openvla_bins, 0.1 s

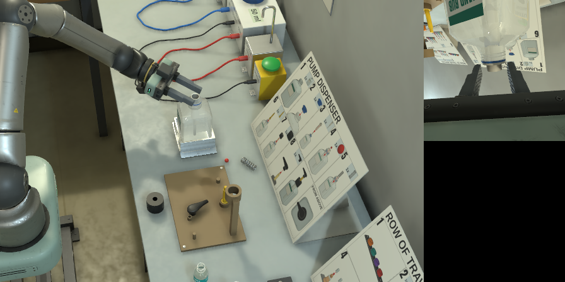R -50 -124 1902, 88 46 -4, 39 -69 61, 40. Base. Camera 1529, 3 -66 -75

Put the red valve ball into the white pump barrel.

123 123 126 129 126 130 94 128 128 128
